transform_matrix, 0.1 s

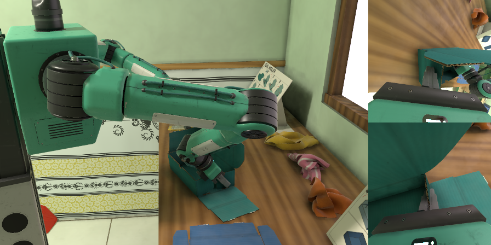R 548 -101 24, 64 -5 -77, -8 -100 0, 2. L 523 149 122, 13 -57 -81, -12 -82 56, 0. Base. Camera 16 -983 674, 36 85 -38, 92 -40 -1
right matrix: 0.768 -0.076 0.636 0.548 -0.057 -0.997 -0.051 -0.101 0.638 0.002 -0.770 0.024; gripper: 0.002
left matrix: 0.984 -0.118 0.130 0.523 -0.022 -0.818 -0.574 0.149 0.174 0.562 -0.808 0.122; gripper: 0.000
base: 0.000 0.000 0.000

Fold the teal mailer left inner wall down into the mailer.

right matrix: 0.757 -0.068 0.650 0.547 -0.048 -0.998 -0.049 -0.100 0.651 0.006 -0.759 0.018; gripper: 0.000
left matrix: 0.984 -0.102 0.144 0.520 -0.002 -0.824 -0.567 0.154 0.177 0.558 -0.811 0.124
